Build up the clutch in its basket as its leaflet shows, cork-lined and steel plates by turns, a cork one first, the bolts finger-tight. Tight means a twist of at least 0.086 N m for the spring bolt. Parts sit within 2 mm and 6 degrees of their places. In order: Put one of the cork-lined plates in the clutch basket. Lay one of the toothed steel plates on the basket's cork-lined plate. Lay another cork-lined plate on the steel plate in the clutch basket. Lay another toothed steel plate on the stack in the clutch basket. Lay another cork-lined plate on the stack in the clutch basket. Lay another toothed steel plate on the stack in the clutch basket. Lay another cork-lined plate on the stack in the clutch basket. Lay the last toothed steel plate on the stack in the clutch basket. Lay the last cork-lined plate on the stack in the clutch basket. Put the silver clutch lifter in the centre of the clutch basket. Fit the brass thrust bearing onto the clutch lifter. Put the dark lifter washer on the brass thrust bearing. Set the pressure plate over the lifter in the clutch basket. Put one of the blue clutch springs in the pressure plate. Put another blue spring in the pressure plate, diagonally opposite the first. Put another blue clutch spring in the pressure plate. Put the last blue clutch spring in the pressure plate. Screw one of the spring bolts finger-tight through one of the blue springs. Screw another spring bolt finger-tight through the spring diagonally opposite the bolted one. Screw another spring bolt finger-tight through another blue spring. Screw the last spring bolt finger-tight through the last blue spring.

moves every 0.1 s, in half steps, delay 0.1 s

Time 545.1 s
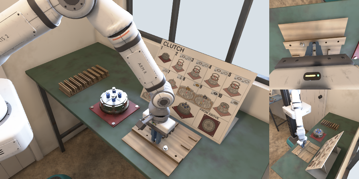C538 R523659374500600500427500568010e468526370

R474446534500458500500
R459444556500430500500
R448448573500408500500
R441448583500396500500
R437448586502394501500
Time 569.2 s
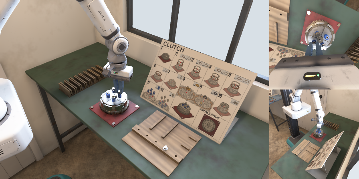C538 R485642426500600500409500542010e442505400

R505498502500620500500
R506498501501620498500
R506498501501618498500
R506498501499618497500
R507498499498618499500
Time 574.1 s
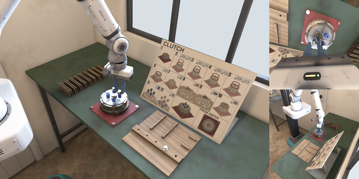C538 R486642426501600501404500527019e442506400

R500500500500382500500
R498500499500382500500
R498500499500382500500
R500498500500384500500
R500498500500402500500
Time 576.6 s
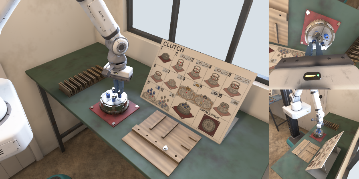C538 R486643426500600501410500544010e442506400

R504500500500614500500
R504498500500614500500
R504498500498614499500
R504498500498614499500
R504498500498614499500
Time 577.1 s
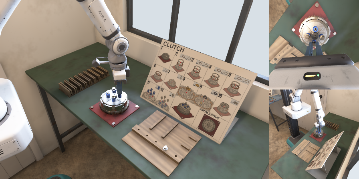C538 R485643426500600500489500599010e442506400

R504498500501614498500
R505498498499614497500
R505498498498614499500
R503498497498610499500
R503498497501596498500
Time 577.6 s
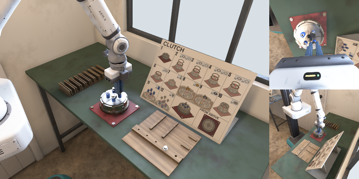C538 R485643426500600500571500570010e442506400

R503498497499580497500
R503498497498566499500
R503500497498558499500
R503500497500552500500
R503500497500548500500
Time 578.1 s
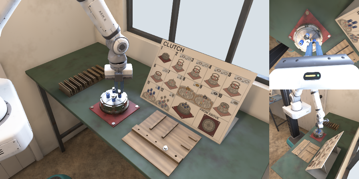C538 R486643426500600500600500505010e442506400

R503500497500544500500
R503500497498542499500
R503500499498540499500
R503500499499538497500
R503500499501526498500
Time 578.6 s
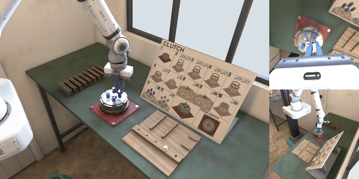C538 R486643426500600500596500472011e442506400

hold
hold
R503500499500502500511
hold
hold
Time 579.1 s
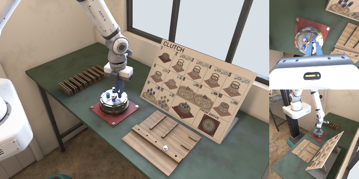C538 R486643426500600500592500462012e442506400

hold
hold
hold
R505490494500490500500
R513482482500476500500
R528484462500446500500
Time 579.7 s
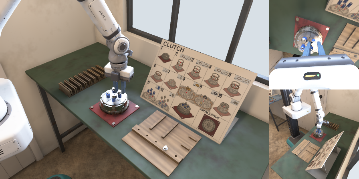C538 R487642426500600500594500465022e442506400

R543494443500420500500
R554504428500400500500
R558506423500390500500
R560504420500386500500
R560504420500384500500
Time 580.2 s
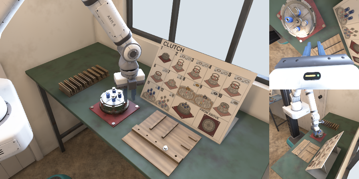C538 R499641409500600500591500541022e447506391

R560504420500384500500
R559506421500384500500
R561504422501384498500
R560506420501386498500
R561510418500386500500
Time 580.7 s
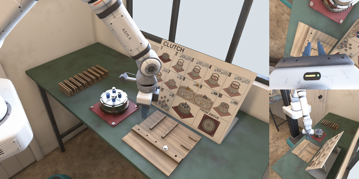C538 R514642389500600501514499599022e456511379

R562520416500386500500
R563542419501396498500
R558558423501414498500
R542556444498442499500
R523542469498470499500
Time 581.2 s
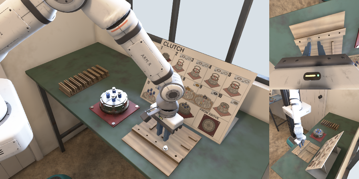C538 R529651368499600501433499574022e466522367

R509522489
R502506496501498498500
hold
hold
R500500500
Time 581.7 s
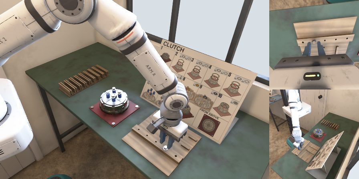C538 R531655366500600501427500569022e469527365

hold
R500502500
R500506500
R500514500
R500522500
R500524500
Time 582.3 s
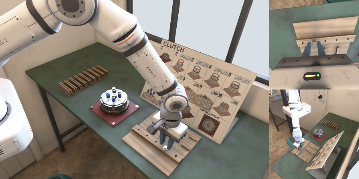C538 R531658366500600501427500569022e470528365

R502520501
R502512501
R499504502
hold
hold
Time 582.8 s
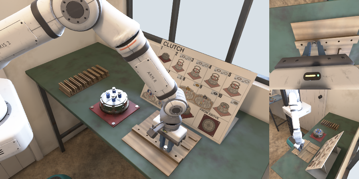C538 R531661366500600501427500569022e471531365

R501500498500500500478
hold
hold
hold
hold
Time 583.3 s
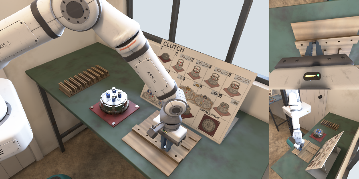C538 R531661366500600501427500569011e471531365

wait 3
R497482501
R496466505500496500500
R480454520500480500500
R461454537500464500500
R441454559500444500500
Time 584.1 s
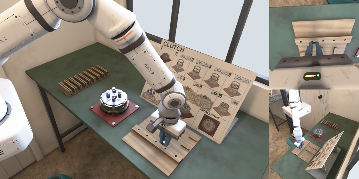C538 R529655369500600501421500562010e469527366

R427456575500428500500
R417460583500418500500
R413460586500416500500
R413460586501416503500
R414460584501416503500
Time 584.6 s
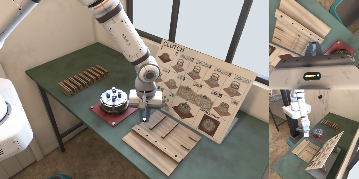C538 R510644388501600500400501501010e457511377

R416464585502416501500
R416468585502412501500
R415476587502406501500
R414488584500400500500
R417500583500396500500
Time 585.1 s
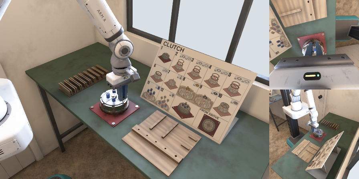C538 R488636410500600500429500429010e442500388

R424508578501400503500
R443512560501422503500
R461512537502450501500
R482508516502476501500
hold
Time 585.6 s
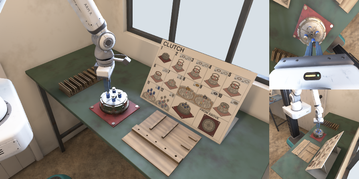C538 R473638425500600500489500401010e434499399

R502500501
R502500501500500500500
hold
hold
R500504500
R499510502501500498500
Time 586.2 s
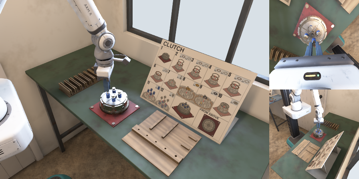C538 R473639426500600500490500400010e434499399

R499516502
R499518502
R500516500
R500510500
hold
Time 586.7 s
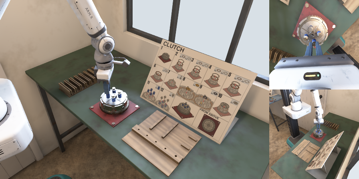C538 R473642426500600500490500400010e436501401

hold
R500504500500546500500
R500504500500592500500
R500504500500618500500
R500504500500620500500
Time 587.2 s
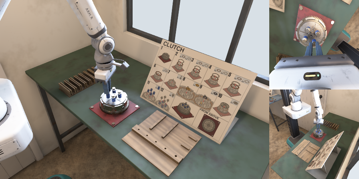C538 R473642426500600500462500408010e436501401

R500504500500620500500
R500502500500620500500
R500502500500620500500
R500502500500620500500
R500502500500620500500
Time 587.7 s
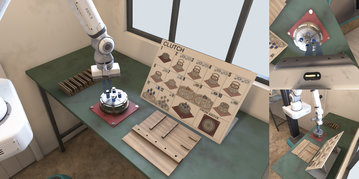C538 R473642426501600501403501476010e436501401

R500502500500620500500
R500502500500620500500
R500502500500620500500
R500502500500620500500
R500500500500620500500
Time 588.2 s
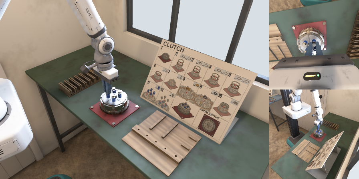C538 R473642426501600500430500572010e436501401

R500500500500620500500
R500500500500620500500
R500500500500620500500
R500500500500620500500
R500500500500618500500
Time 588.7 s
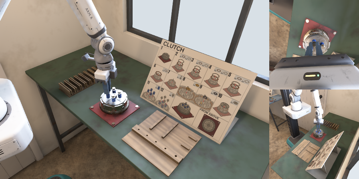C538 R473642426501600500538500593010e436501401

R500500500500618500500
R500500500500618500500
R500498500500618500500
R500498500500618500500
R500498500500618500500
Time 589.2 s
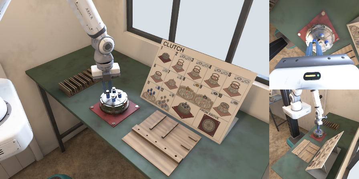C538 R473642426501600500597499525010e436502401

R500498500500608500500
R500498500500590500510
R500498500500556500509
hold
hold
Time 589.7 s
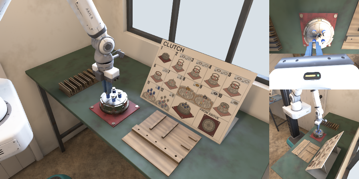C538 R473642426500600500578500437011e436502401

hold
R498500499500500500500
hold
hold
hold
R500500500500454500500
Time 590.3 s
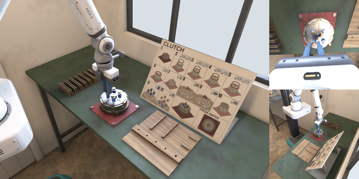C538 R472642426500600500576500435019e436501401

R500500500500408500500
R500498500500382500500
R500498500500382500500
R500500500500382500500
R500500500500382500500
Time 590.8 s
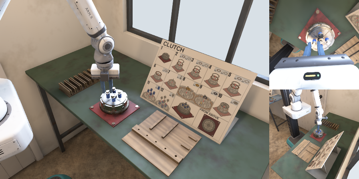C538 R473642426501600500599499512019e436501401

R500500500500380500500
R501498498500380500500
R501500498500382500500
R500500500500382500500
R498500499500382500500
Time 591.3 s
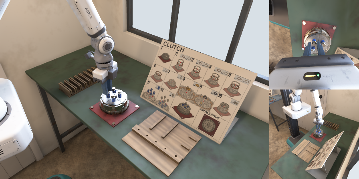C538 R473642426501600500549499587019e436501401

R498498499500380500500
R500498500500380500500
R500500500500382500500
R500500500500382500500
R500500500498382499500
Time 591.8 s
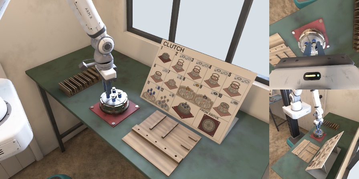C538 R473642426501600501449500586019e436501401

R500500500498382499500
R500500500500382500500
R500500500500380500500
R500498500500380500500
R498498499500382500500
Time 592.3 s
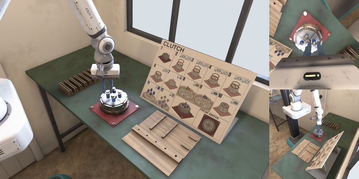C538 R473642426501600501400501500019e436501401

R500498500500382500500
R500500500500382500500
R500500500500384500500
R500500500500402500500
R500498500501426498480
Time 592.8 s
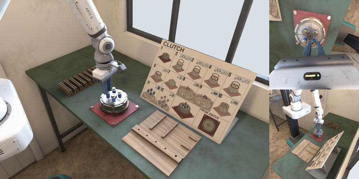C538 R473642426500600500458500409019e436501401

R500500500501458498500
R500500500500482500500
hold
hold
R500500500500502500500
hold
